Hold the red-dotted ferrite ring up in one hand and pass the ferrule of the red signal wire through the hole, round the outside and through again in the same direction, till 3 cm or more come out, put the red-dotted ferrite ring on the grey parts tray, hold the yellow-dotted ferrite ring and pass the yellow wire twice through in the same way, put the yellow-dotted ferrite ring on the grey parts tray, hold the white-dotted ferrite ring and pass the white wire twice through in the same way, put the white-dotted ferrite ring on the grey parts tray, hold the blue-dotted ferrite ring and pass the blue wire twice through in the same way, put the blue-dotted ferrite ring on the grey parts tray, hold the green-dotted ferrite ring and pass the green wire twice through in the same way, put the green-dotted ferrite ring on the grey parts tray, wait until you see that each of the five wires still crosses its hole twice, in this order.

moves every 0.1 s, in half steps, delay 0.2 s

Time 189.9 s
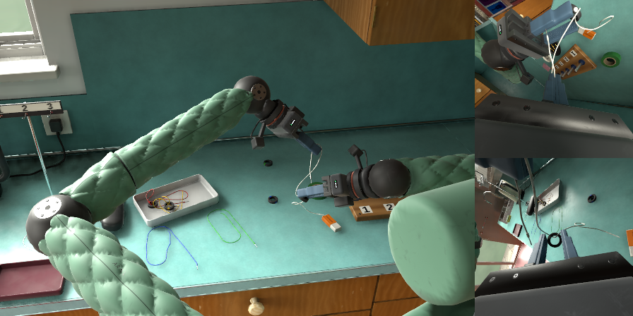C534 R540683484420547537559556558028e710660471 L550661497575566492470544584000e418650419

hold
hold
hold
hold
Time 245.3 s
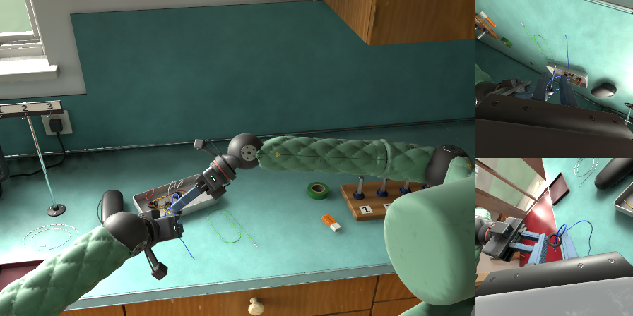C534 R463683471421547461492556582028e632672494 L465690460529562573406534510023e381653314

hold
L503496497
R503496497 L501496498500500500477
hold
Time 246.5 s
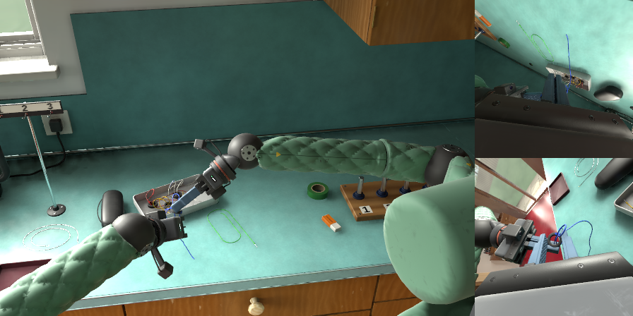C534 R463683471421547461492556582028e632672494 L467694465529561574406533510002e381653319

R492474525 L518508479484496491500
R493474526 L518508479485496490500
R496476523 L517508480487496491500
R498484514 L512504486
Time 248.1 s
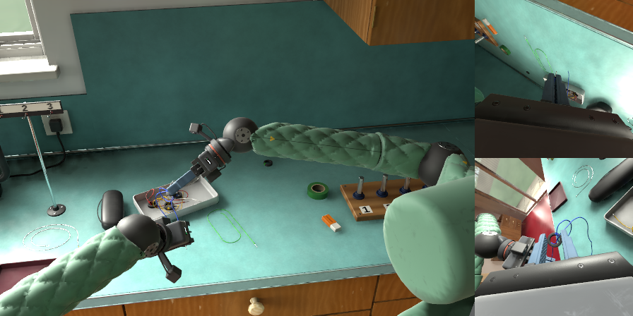C534 R460677479421547460492556582028e629670494 L471697458533569565409542501002e381653320

hold
hold
hold
hold
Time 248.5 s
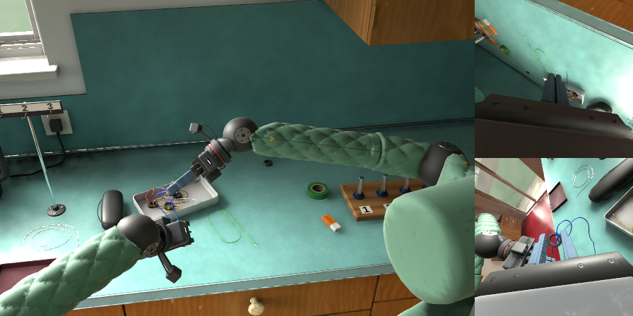C534 R460677479421547460492556582028e629670494 L471697458533569565409542501002e381653320

hold
hold
hold
hold
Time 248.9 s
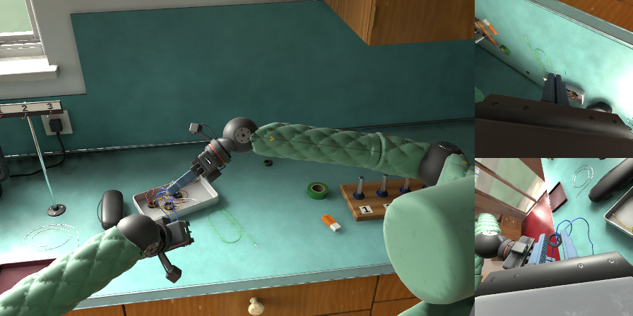C534 R460677479421547460492556582028e629670494 L471697458533569565409542501002e381653320

hold
hold
hold
hold
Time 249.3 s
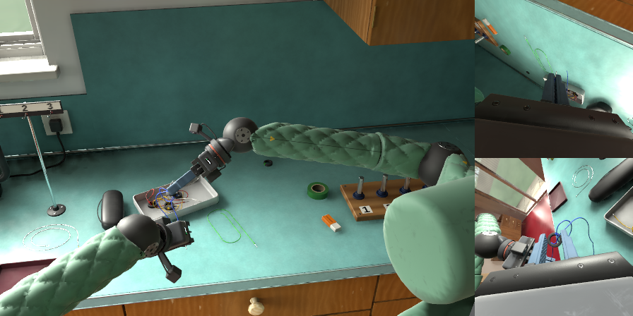C534 R460677479421547460492556582028e629670494 L471697458533569565409542501002e381653320

hold
hold
hold
hold
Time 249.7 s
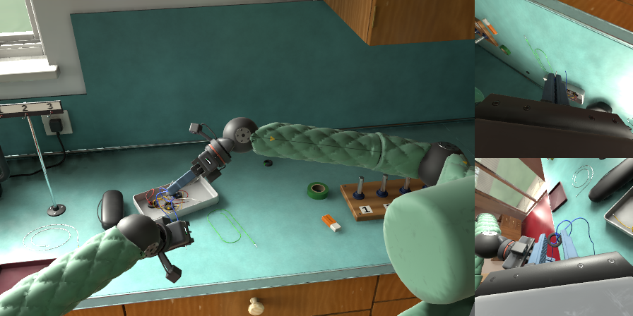C534 R460677479421547460492556582028e629670494 L471697458533569565409542501002e381653320

hold
hold
hold
hold
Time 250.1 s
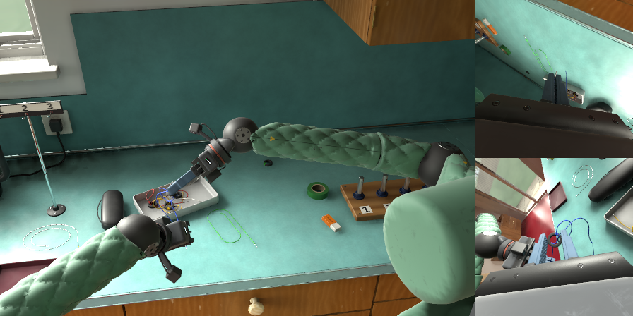C534 R460677479421547460492556582028e629670494 L471697458533569565409542501002e381653320

hold
hold
L504496498500500500520
hold
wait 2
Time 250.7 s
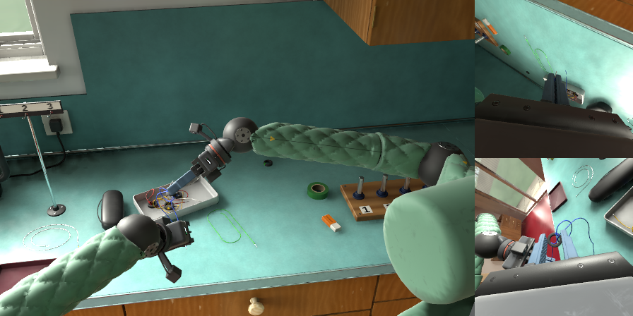C534 R460677479421547461492556582028e629670494 L471697458533569565409542501002e381653320

hold
hold
R503492500 L501494496
R503482503504504498500 L496486489
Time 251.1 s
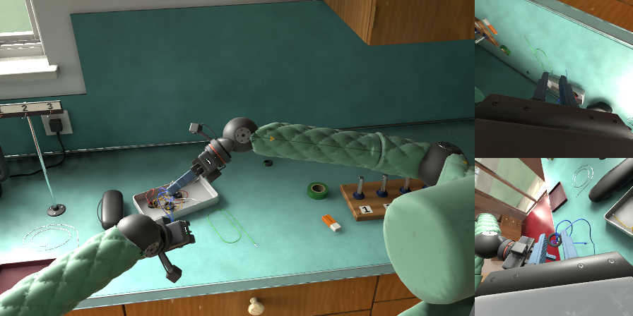C534 R460677479421547461492556582028e629670494 L471697458533569565409542501022e381653320

R506466508508508497500 L493474478
R510446513512512492500 L487462466
R513432522518518489500e500400506 L484456460
R515432531522522487500e504386501 L486462464
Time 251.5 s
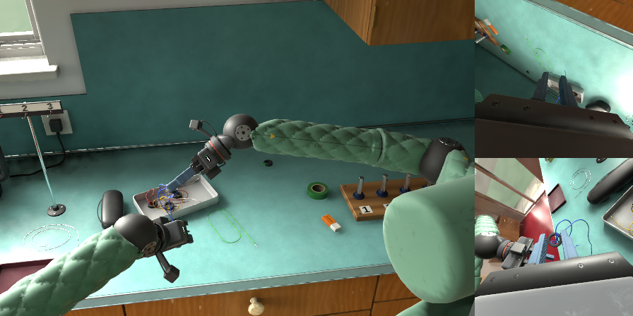C534 R460674480421549464495554584028e629666494 L470695457533569565409542501022e381653316

R517444541523522485500e501388496 L493474478496498502497
R521466552521522484500e501410493 L500490497486494504500
R525484561521524484500 L503504515476492506500
R528494569523524485500 L506508524471490509496
